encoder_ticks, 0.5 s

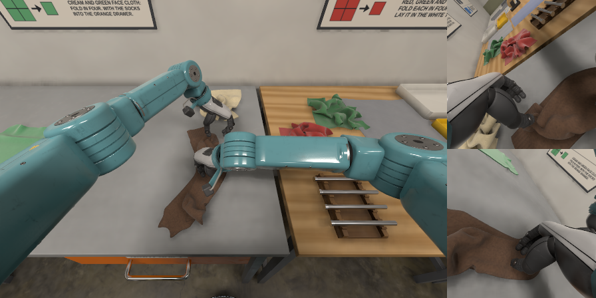R joints 79 18 -91 102 40 -62 53, 475 46 838, 0 0 -100, 77 64 0, 20, tips 15 30 124, 21 64 125, 4 64 125. L joints 86 -2 -72 26 92 -68 -55, 635 22 863, -4 13 -99, -24 96 14, 40, tips 15 -20 125, 21 -74 125, 4 -74 125. Torso joints 266. Base. Head 0 49. Camera 163 0 1318, 66 0 -75, 0 -100 0
2943,2252,1009,3211,2508,1342,2652,20,15,30,124,21,64,125,4,64,125,3025,2023,1226,2340,3090,1280,1424,40,15,-20,125,21,-74,125,4,-74,125,266,0,0,2048,2049,2602

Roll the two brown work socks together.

2943,2252,1008,3210,2506,1343,2654,20,15,30,124,21,65,125,4,64,125,3017,2052,1230,2379,3088,1290,1437,50,15,-15,125,21,-79,125,4,-79,125,266,0,0,2048,2049,2602
